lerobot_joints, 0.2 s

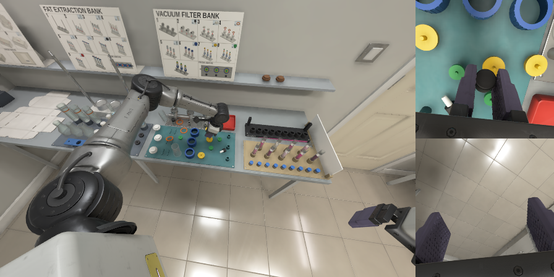R joints 105 37 -86 109 106 -98 74, 464 -138 1199, 0 0 -100, 0 -100 0, 94. L joints 85 58 -112 88 84 -82 -11, 481 454 889, -25 22 -94, 68 74 -1, 22. Torso joints 373. Head 55 54. Camera 201 60 1513, 33 48 -81, 82 -57 0
{"right_j1.pos": 105.3, "right_j2.pos": 37.4, "right_j3.pos": -86.1, "right_j4.pos": 109.4, "right_j5.pos": 106.0, "right_j6.pos": -98.2, "right_j7.pos": 73.6, "right_grip.pos": 100, "left_j1.pos": 84.8, "left_j2.pos": 58.3, "left_j3.pos": -112.4, "left_j4.pos": 88.1, "left_j5.pos": 84.4, "left_j6.pos": -82.3, "left_j7.pos": -10.8, "left_grip.pos": 23, "t1.pos": 373.4, "pan.pos": 55.4, "tilt.pos": 54.4}

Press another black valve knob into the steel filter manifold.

{"right_j1.pos": 105.3, "right_j2.pos": 37.4, "right_j3.pos": -86.1, "right_j4.pos": 109.4, "right_j5.pos": 106.0, "right_j6.pos": -98.2, "right_j7.pos": 73.6, "right_grip.pos": 100, "left_j1.pos": 85.7, "left_j2.pos": 54.1, "left_j3.pos": -115.9, "left_j4.pos": 82.8, "left_j5.pos": 79.0, "left_j6.pos": -88.6, "left_j7.pos": -21.2, "left_grip.pos": 13, "t1.pos": 373.5, "pan.pos": 55.3, "tilt.pos": 54.4}
